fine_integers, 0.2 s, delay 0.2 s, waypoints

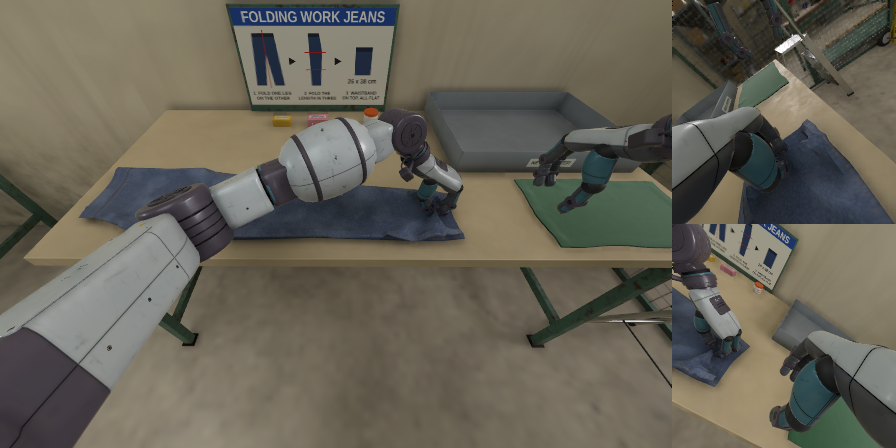R 624 -440 971, 1 0 -100, 100 -1 1, 56, tips 21 20 153, 30 96 155, 6 97 155. L 713 -254 823, 0 -2 -100, -1 100 -2, 0, tips 22 -56 148, 30 -74 154, 6 -72 153. Base. Head 0 49. Camera 234 0 1312, 66 0 -75, 0 -100 0
62396,-44049,97149,22211,22041,133,5605,2079,2003,15324,3024,9642,15479,551,9653,15460,71271,-25425,82260,-89,31381,-331,0,2186,-5577,14832,2956,-7438,15383,594,-7209,15256,0,0,0,5,8486

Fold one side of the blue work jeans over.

62461,-44052,97124,22143,21970,305,5646,2092,1972,15324,3021,9666,15481,555,9663,15456,71268,-25210,81760,-71,31343,-141,29,2486,-7481,14065,2956,-5338,14583,594,-6409,14956,-31,3,-4,-67,8520
